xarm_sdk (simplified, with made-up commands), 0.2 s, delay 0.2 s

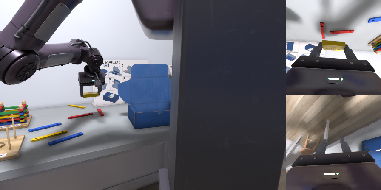R 329 -210 91, 26 0 -97, 1 100 0, 46. L 472 396 133, 51 28 -82, -48 88 0, 71. Base. Camera -349 99 302, 98 5 -21, 5 -100 1
right.set_servo_cartesian([328.7, -209.8, 91.1, -179.9, 15.0, 179.7])
right.set_gripper_position(352)
left.set_servo_cartesian([471.6, 395.5, 133.5, 179.7, 35.3, -151.5])
left.set_gripper_position(551)
base.move(0.0, 0.0, 0.0)

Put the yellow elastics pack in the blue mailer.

right.set_servo_cartesian([328.4, -210.2, 91.2, -179.9, 14.9, 179.6])
left.set_servo_cartesian([416.1, 314.9, 155.9, 179.7, 35.4, -154.4])
left.set_gripper_position(525)
base.move(0.0, 0.1, 0.0)
